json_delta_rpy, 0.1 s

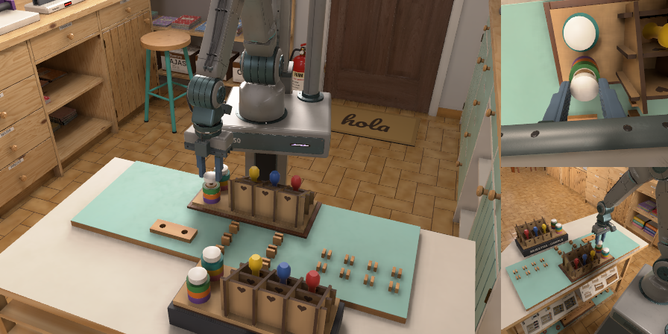R 451 -80 914, 0 0 -100, 23 97 0, 35. Base. Camera 1424 162 1592, -83 -12 -55, -14 99 0

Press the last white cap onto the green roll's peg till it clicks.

{"arm": {"position": {"x": -0.5, "y": 0.0, "z": -2.6}, "grip": 0.22}}
